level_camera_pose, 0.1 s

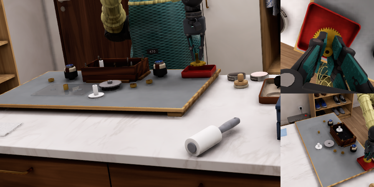R 175 428 1826, 0 100 -1, -97 0 25, 13. Camera 540, -4 29 96, 99 13 0
R544607706500600499403500525013

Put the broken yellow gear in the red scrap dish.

R544612705500600499403500525000
